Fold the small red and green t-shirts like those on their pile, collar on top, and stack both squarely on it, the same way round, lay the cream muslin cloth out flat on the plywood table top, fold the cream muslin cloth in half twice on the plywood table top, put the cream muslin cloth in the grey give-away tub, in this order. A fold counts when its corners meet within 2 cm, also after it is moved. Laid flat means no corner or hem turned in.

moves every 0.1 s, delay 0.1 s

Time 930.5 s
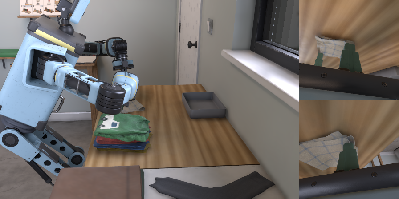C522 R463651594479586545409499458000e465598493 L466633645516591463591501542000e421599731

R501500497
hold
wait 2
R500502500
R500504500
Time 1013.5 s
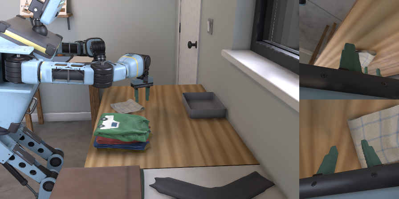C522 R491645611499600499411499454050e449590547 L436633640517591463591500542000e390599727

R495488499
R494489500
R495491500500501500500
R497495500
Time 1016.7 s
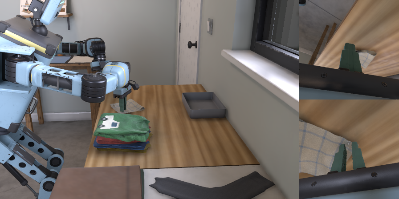C522 R467650587499600499463499407013e447594514 L436633640517591463591500542000e390599727

hold
hold
hold
R500502500
R500503500
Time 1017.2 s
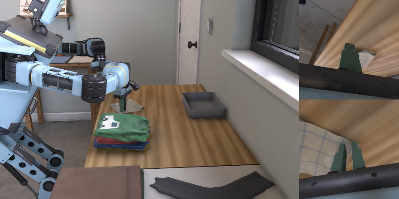C522 R467651588499600499463499407013e447595514 L436633640517591463591500542000e390599727

R500504500
R500505500
R500505500
R500504499
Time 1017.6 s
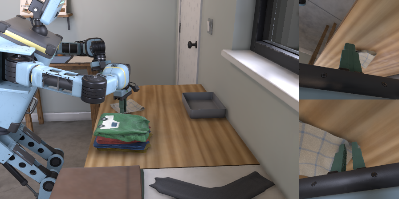C522 R467653588499600499463499407013e447596514 L436633640517591463591500542000e390599727

hold
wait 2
R500500501500500500496
hold
R500500500500500500496
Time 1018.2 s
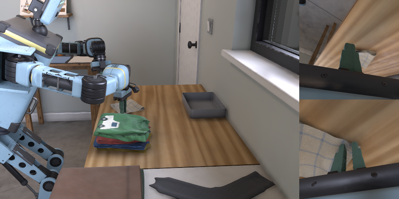C522 R467653588499600499463499407008e446596514 L436633640517591463591500542000e390599727

hold
R500500500500500500497
hold
R500500501500500500505
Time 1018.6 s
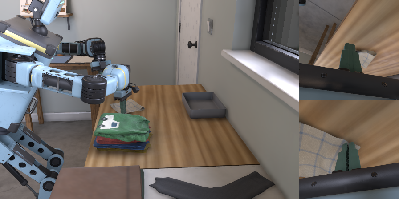C522 R467653588499600499463499407002e446596514 L436633640517591463591500542000e390599727

hold
R501500500500500500495
hold
R500500500
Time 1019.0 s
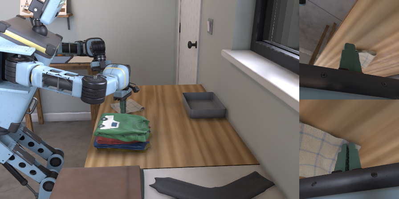C522 R468653588499600499463499407001e447596514 L436633640517591463591500542000e390599727

hold
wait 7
R499500500
R498499499
R498499499
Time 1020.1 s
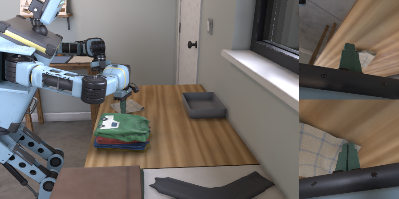C522 R467653588499600499463499407001e446596514 L436633640517591463591500542000e390599727

R498499499
R497499498
R497499498
R497499498
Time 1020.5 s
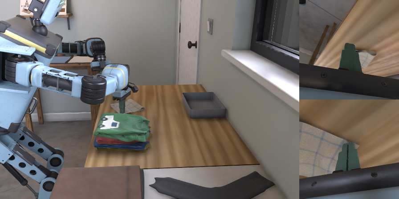C522 R466653587499600499463499407001e446596513 L436633640517591463591500542000e390599727

R497499498
R496500498
R497500498
R497500498
